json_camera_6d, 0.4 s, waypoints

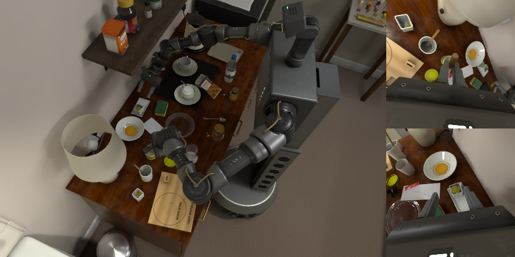R -282 -205 1634, -46 85 26, -82 -51 25, 60. L -203 97 1360, -50 27 82, -27 -95 15, 11. Base. Camera 1458, 6 -51 -86
{"right": {"position": [-0.282, -0.205, 1.634], "rotation": [-0.345, 0.096, -0.934, -0.821, -0.513, 0.250], "gripper": 0.060}, "left": {"position": [-0.203, 0.097, 1.360], "rotation": [-0.820, 0.147, -0.553, -0.270, -0.951, 0.148], "gripper": 0.011}, "base": [0.000, 0.000, 0.000]}

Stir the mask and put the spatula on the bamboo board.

{"right": {"position": [-0.281, -0.205, 1.634], "rotation": [-0.345, 0.096, -0.934, -0.821, -0.514, 0.250], "gripper": 0.060}, "left": {"position": [-0.146, 0.172, 1.326], "rotation": [-0.781, 0.449, -0.435, -0.521, -0.851, 0.057], "gripper": 0.000}, "base": [0.000, 0.000, 0.000]}
